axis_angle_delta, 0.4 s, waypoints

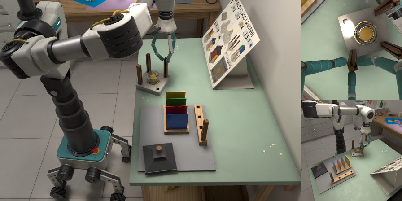R 501 100 989, 1 -3 -100, -43 90 -3, 19, tips 0 -17 199, 14 8 198, -13 8 198. Base. Camera 580 -836 1705, -12 68 -72, 99 12 -4

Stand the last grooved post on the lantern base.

position: 2.9 -6.7 4.0; rotation: -0.04 -0.53 -0.85 0.3; gripper: 2.8; thumb: 0.0 -0.5 0.0; index: 0.3 0.2 0.0; middle: -0.5 0.2 0.1
base: 0.0 0.0 0.0
